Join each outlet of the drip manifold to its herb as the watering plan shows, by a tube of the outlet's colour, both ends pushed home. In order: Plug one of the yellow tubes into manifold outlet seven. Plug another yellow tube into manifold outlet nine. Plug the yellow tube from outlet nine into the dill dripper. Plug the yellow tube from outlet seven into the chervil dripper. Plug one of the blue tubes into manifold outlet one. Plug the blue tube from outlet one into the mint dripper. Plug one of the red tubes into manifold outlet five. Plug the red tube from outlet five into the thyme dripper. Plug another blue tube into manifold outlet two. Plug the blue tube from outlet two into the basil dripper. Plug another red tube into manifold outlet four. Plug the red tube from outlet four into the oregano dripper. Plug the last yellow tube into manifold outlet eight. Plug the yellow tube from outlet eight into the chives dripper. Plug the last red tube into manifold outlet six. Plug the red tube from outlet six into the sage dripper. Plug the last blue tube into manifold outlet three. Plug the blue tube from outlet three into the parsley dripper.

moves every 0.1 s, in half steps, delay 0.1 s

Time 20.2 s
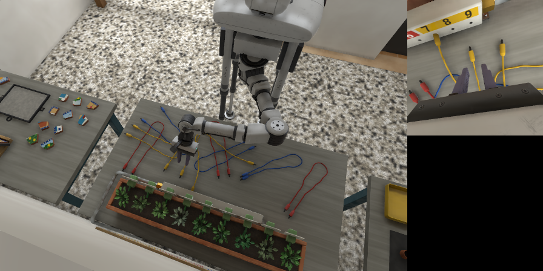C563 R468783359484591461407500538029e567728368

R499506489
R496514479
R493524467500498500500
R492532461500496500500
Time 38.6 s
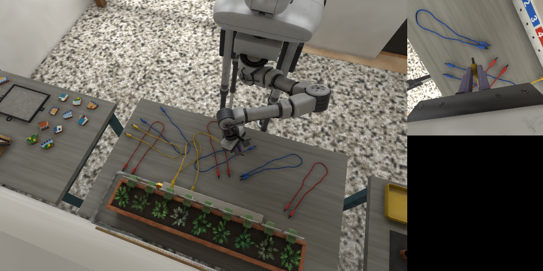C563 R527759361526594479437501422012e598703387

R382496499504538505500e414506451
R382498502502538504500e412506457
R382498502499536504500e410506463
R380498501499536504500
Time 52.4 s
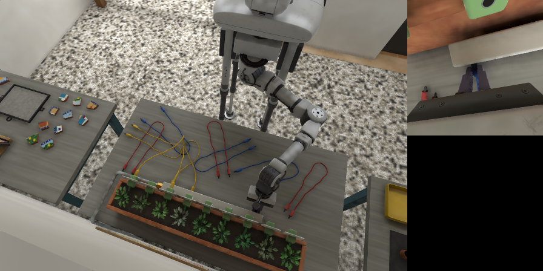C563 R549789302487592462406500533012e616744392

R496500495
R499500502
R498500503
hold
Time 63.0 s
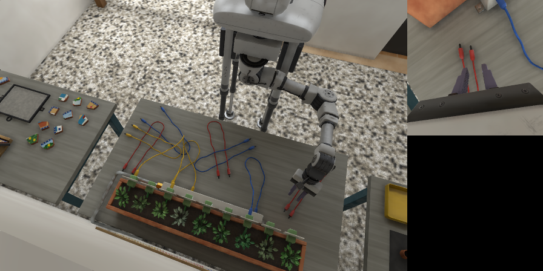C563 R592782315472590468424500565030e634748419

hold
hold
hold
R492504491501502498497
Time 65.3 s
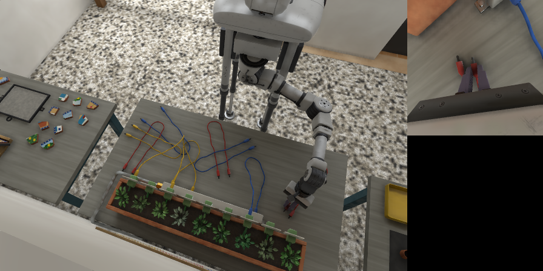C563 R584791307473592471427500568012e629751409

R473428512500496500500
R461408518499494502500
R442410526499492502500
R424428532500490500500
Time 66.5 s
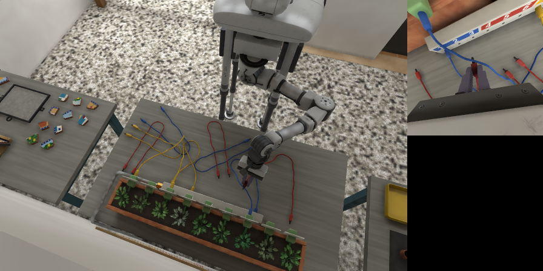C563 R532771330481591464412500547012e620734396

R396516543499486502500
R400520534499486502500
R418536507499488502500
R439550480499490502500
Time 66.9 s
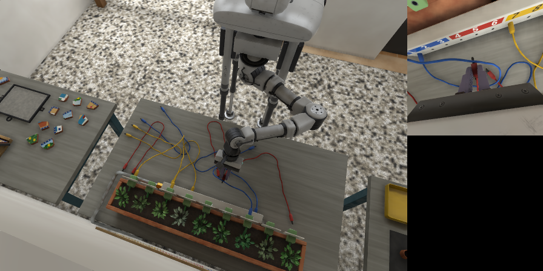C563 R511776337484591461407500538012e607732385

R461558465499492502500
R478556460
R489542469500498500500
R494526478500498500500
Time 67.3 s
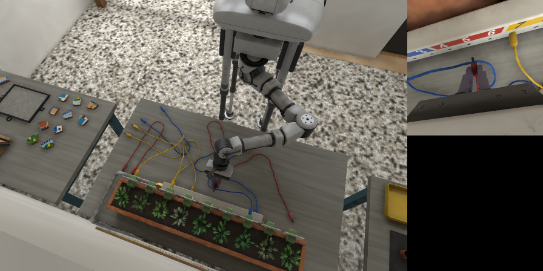C563 R505788329486591461406500534012e600738380

R496512489
R500504497
hold
hold
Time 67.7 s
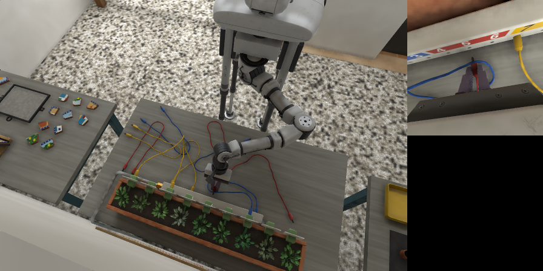C563 R505789328486591461406500534012e599739379

hold
hold
R498500493
R494502485501500498500
R493502477504500498500
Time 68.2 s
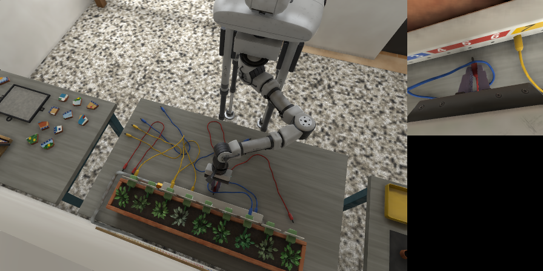C563 R504789327486591461406500534012e598738379

R492500474504500498500
R491500475
R492500478
R493500479
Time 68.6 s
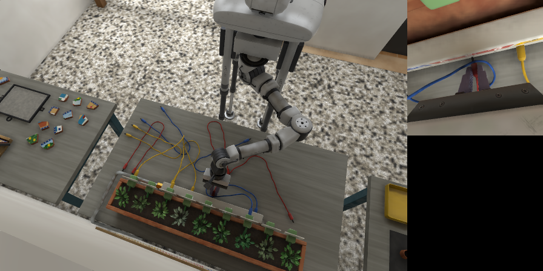C563 R503790321487592463406500533012e594738377

R492500478
R493500479
R494500482
R495500486
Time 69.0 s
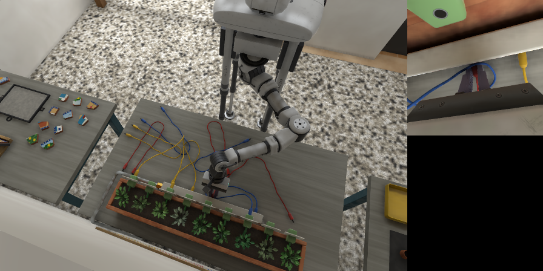C563 R502790319487593464406500534012e593738376

hold
hold
R498500493
R500500500
R500500503
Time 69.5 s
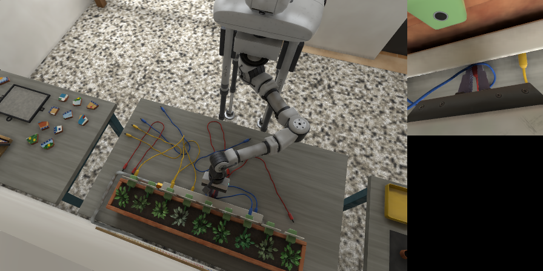C563 R502790319487592463406500534012e593738376

hold
hold
R499500502500500500514
hold
hold
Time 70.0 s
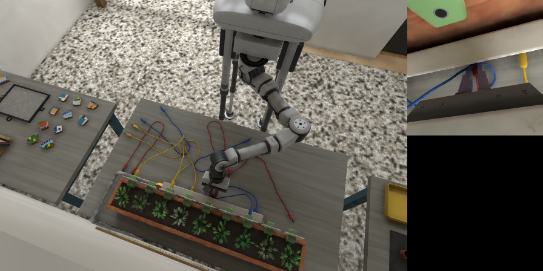C563 R502790319487592463406500533017e593738376

R502500501
hold
hold
hold
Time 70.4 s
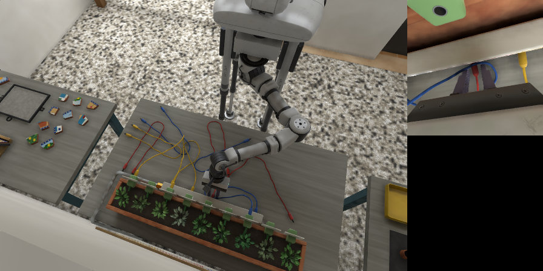C563 R502790320487592463406500533026e594738376

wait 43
R502492507
R505476519
R519454535500498500503
R538432552502494501500
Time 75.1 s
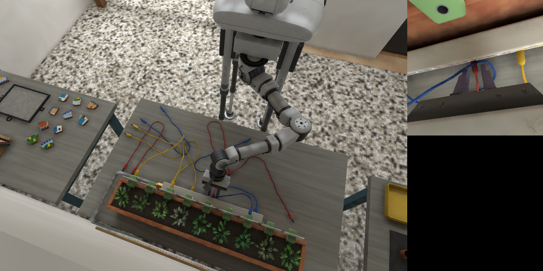C563 R503786322487592463406500533026e596735378

R565424556503488500500
R593430547501484498500
R613446527501480498500
R629464507503474500500
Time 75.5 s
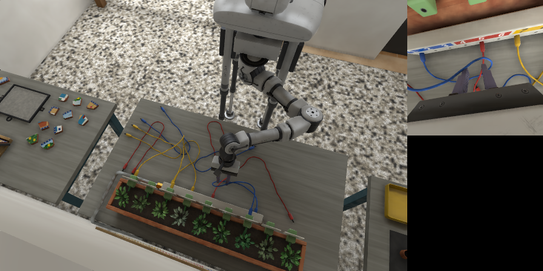C563 R519771333491592462403500525029e611728388

R635478489503470500500
R635488476500470500500
R633498466498468499500e550508559
R629508458498468499500e539516548
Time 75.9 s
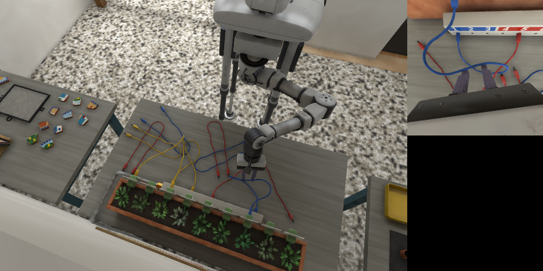C563 R551767329500592461400500500029e624728403

R621520452498470499500
R611534445497472498500
R598548437497476498500
R583556433496480499500
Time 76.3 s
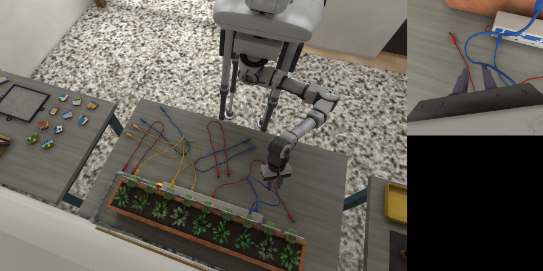C563 R572772319508592460402500481029e629733408

R562554440496484499500
R539542457498490499500
R520524475498496499500
R506508489
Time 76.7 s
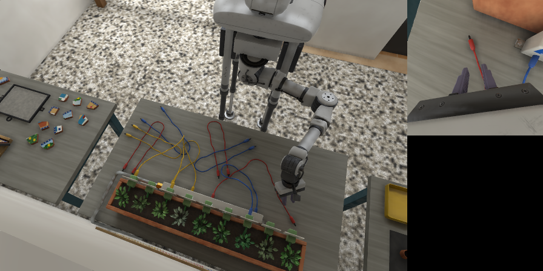C563 R584783308512591460404500471029e628737406

R501502498
hold
hold
hold
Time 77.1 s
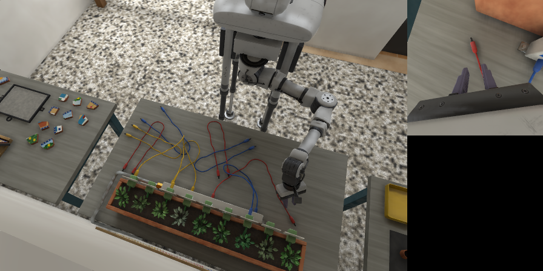C563 R585783307512591460404500471029e628737406

hold
R502502491500498500500
R503506480500496500500
R507514465500492500500
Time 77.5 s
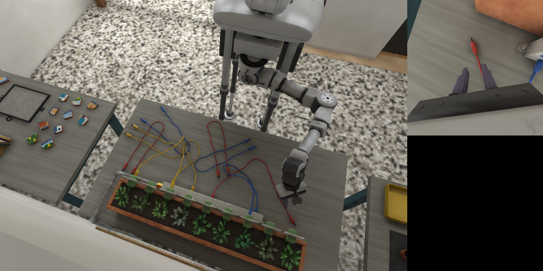C563 R585784305513591460405500470029e627738405

R510518452500490500500
R511522450500490500500
R510526455498492499500
R506530469498494499500
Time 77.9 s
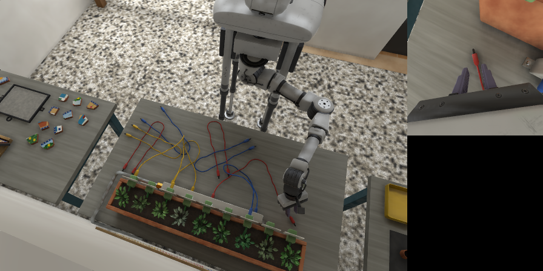C563 R587788296515591461407500464029e621740398

R502528484
R502520494
R501512498
R500506500
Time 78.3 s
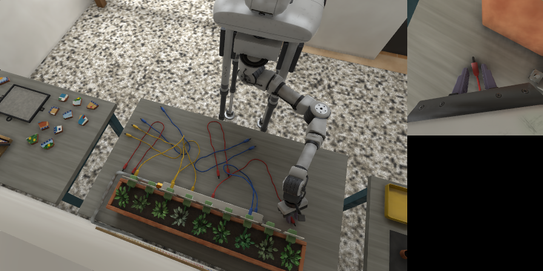C563 R588793293516591461407500462029e620742396

hold
R500502500500500500471
hold
hold
hold
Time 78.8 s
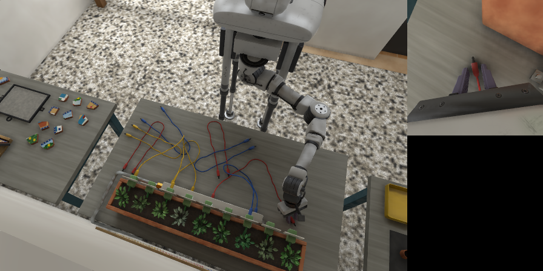C563 R588793293516591461407500462014e620742396

hold
hold
hold
hold
R500484500
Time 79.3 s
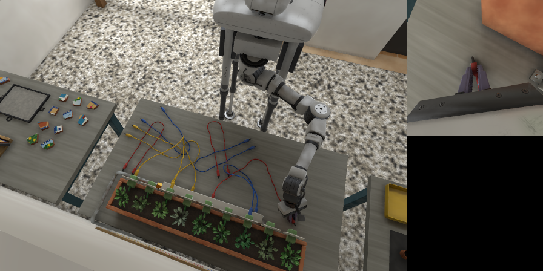C563 R588793293516591461407500462012e620742396

R499460502500502500500
R495428504500504500500
R492404507502506501500
R488392509502508501500
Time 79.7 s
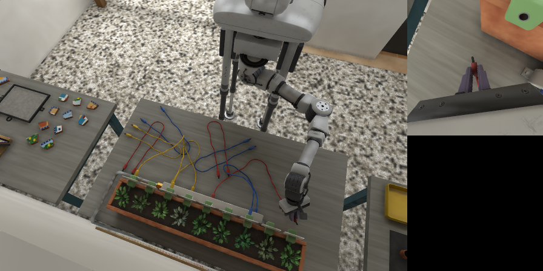C563 R587779294515591461406500465012e620735397

R483392512503514500500
R463408527504530501500
R442428541504548501500
R425458548502564501500
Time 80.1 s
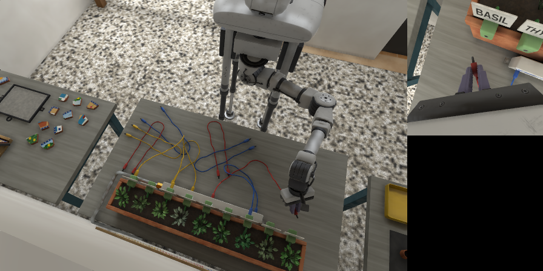C563 R577758301504591460400501492012e621726399

R417488542499570502500e513524510
R426516511499560502500
R443532479499542502500
R465532470499524502500
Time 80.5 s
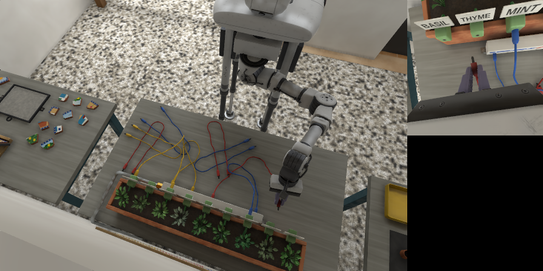C563 R563761301487591461405500531012e621731397

R484522478497510500500
R494508488
R498502496
R501500498500500500500
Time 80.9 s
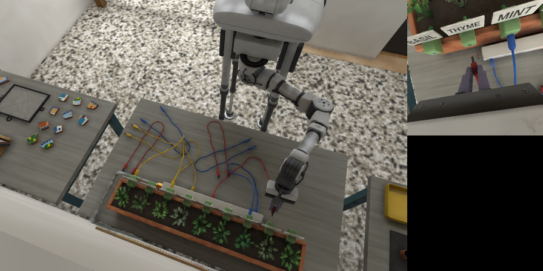C563 R562763299486591460406500533012e619733395

hold
hold
R496500495
R494500485
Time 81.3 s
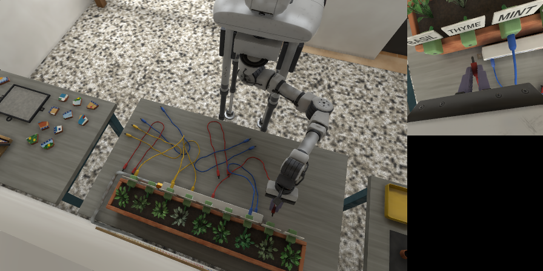C563 R562763298486591460406500533012e619733395

R491500475
R489500471
R488500473
R490500477
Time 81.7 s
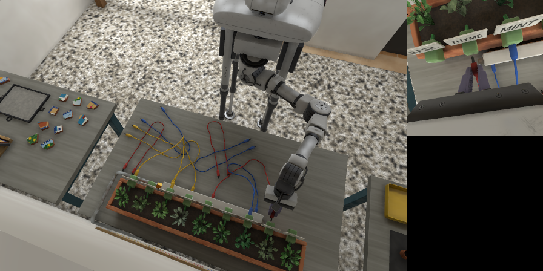C563 R560763292486591460406500533013e614732391

R492498478
R492500478
R493500479
R494500482
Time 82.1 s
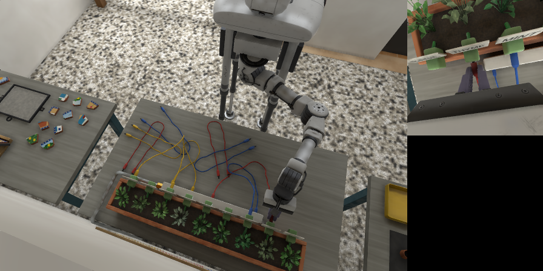C563 R559763290487591461406500533012e611731388

hold
hold
R498500496
R500500500
